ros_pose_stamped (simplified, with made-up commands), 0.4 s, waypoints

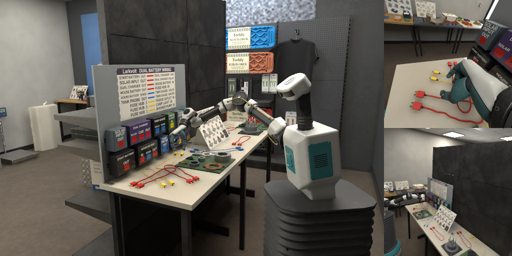R 584 -350 1015, -11 45 -89, 92 39 8, 24, tips 15 20 124, 15 74 126, 6 43 74, -10 40 66, -21 39 59. Base. Camera 594 1137 1453, -5 -98 -21, -100 6 -2
pose: {position: {x: 0.5840, y: -0.3503, z: 1.0150}, orientation: {x: -0.528, y: -0.816, z: -0.161, w: 0.172}}
gripper: {position: 0.0237}
thumb: {thumb_x: 0.0149, thumb_y: 0.0200, thumb_z: 0.1241}
index: {index_x: 0.0150, index_y: 0.0742, index_z: 0.1257}
middle: {middle_x: 0.0060, middle_y: 0.0433, middle_z: 0.0740}
ring: {ring_x: -0.0105, ring_y: 0.0401, ring_z: 0.0659}
little: {little_x: -0.0211, little_y: 0.0388, little_z: 0.0592}
base: {forward: 0.0000, left: 0.0000, turn_left: 0.000}

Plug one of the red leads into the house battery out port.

pose: {position: {x: 0.5049, y: -0.3062, z: 0.9118}, orientation: {x: -0.465, y: -0.814, z: -0.168, w: 0.304}}
thumb: {thumb_x: 0.0143, thumb_y: 0.0196, thumb_z: 0.1243}
index: {index_x: 0.0157, index_y: 0.0742, index_z: 0.1252}
middle: {middle_x: 0.0060, middle_y: 0.0434, middle_z: 0.0741}
ring: {ring_x: -0.0109, ring_y: 0.0403, ring_z: 0.0652}
little: {little_x: -0.0207, little_y: 0.0388, little_z: 0.0593}
base: {forward: 0.0001, left: 0.0002, turn_left: 0.000}
